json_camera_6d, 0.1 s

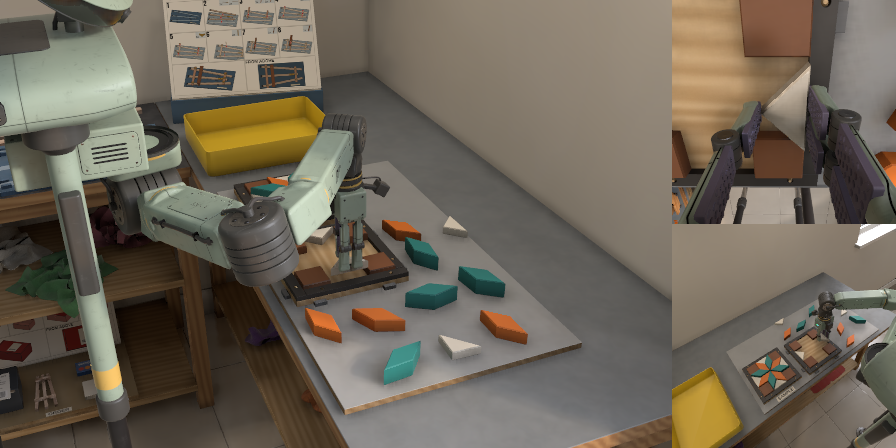R 18 57 1544, 2 87 49, 36 45 -81, 37. Base. Camera 886, -1 -87 -49
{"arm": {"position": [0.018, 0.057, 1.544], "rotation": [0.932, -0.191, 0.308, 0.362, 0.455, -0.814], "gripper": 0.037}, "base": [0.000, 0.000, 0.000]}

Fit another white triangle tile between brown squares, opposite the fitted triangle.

{"arm": {"position": [0.019, 0.058, 1.545], "rotation": [0.932, -0.191, 0.309, 0.363, 0.455, -0.813], "gripper": 0.029}, "base": [0.000, 0.000, 0.000]}
